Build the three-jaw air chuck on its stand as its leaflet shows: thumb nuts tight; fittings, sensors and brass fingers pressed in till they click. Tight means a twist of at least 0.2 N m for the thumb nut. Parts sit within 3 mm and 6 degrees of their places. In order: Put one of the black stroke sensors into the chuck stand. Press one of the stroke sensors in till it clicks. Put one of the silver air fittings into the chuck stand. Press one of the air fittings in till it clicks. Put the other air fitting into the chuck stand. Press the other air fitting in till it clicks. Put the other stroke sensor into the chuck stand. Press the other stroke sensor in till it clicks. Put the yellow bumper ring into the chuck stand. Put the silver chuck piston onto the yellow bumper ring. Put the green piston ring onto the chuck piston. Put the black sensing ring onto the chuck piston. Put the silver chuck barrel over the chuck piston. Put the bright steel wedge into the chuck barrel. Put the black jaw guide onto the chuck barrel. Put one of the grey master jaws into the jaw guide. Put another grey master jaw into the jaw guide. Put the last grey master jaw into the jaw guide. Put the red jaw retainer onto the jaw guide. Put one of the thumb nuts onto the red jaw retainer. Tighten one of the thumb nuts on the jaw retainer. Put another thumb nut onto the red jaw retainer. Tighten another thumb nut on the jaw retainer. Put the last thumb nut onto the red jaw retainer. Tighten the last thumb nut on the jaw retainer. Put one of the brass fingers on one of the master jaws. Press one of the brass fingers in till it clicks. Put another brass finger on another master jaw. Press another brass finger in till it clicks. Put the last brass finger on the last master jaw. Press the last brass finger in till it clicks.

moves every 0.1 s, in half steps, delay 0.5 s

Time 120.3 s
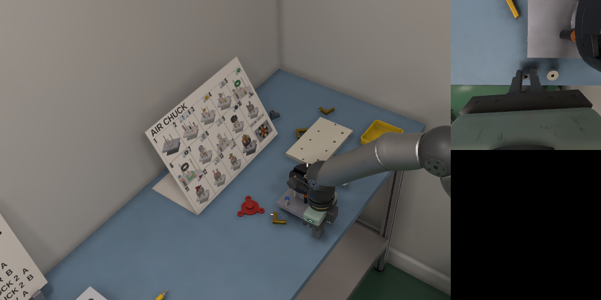C544 R534808480499600500556501583014e585689435

R496406510500494500500
R493398522500488500500
R488404538501480498500
R480422558501468498500
R476440572498458499500
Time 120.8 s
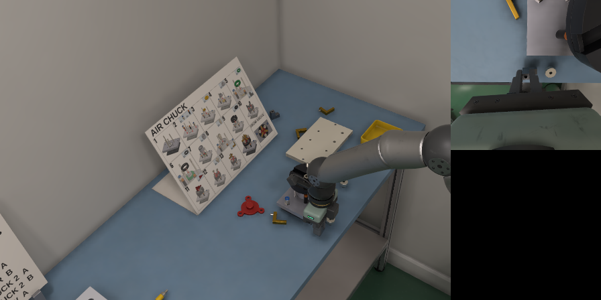C544 R534801480499600500555501583014e590686433

R477466571498460499500e478528538
R481490557500468500500
R489512533502480501500
R495524516502492501500
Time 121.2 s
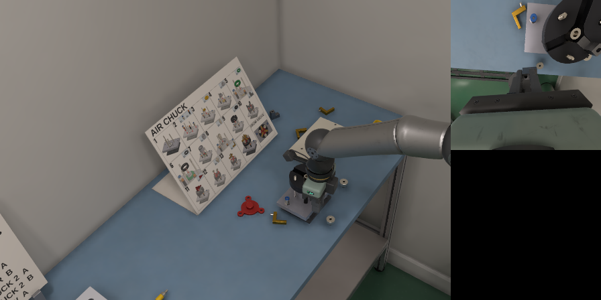C544 R532780486500600501544500590014e594683433

R498516503
R500506500
hold
hold
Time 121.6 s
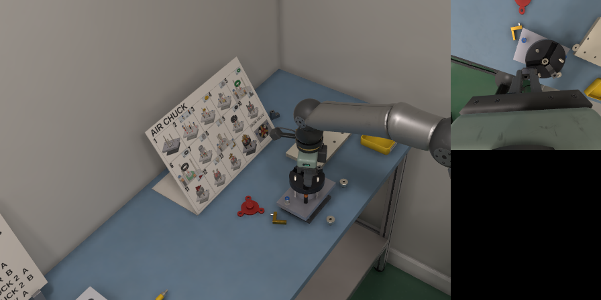C544 R528774500500600499518500598014e590689441

R500508500501500498500
R500514500501498498500
R500518500
R500516500
